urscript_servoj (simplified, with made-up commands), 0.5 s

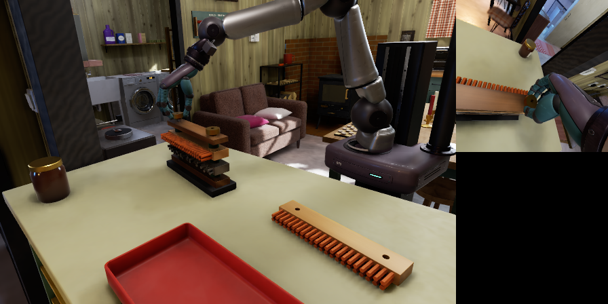R joints 41 22 12 81 1 41 -9, 570 -278 1115, 0 0 -100, 92 -38 0, 25, tips 16 28 124, 21 67 125, 4 68 125, -13 63 122, -27 65 109. Torso joints 656. Base. Camera 916 449 1294, -54 -77 -35, -81 59 -4
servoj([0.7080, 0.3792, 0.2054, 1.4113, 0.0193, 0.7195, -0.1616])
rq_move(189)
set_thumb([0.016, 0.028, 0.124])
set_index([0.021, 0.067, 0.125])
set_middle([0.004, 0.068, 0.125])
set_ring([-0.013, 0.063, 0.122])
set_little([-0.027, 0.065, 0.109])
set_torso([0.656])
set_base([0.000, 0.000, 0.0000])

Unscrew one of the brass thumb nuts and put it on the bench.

servoj([1.0188, 0.5951, 0.5676, 1.1594, 0.2369, 1.0915, -1.0361])
rq_move(231)
set_thumb([0.017, 0.048, 0.117])
set_index([0.021, 0.055, 0.121])
set_middle([0.005, 0.062, 0.123])
set_torso([0.654])
set_base([0.000, 0.000, 0.0003])
